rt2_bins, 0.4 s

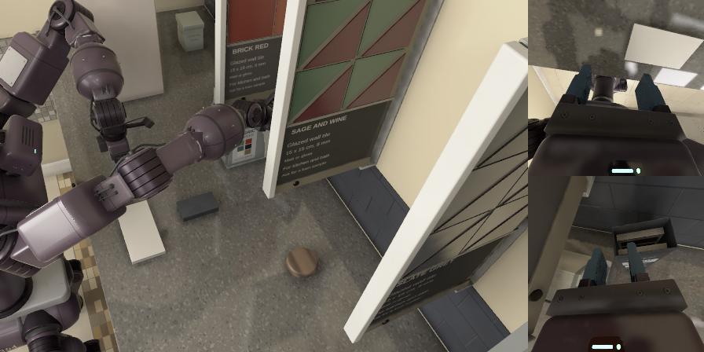R 975 -77 1173, 79 30 -53, 35 -94 1, 34. L 503 -14 1098, 1 0 -100, 0 -100 0, 70. Camera 429 -949 2077, 34 56 -76, 90 -42 9

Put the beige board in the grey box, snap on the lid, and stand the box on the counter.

0 139 132 128 128 128 128 162 128 128 128 128 128 128 65
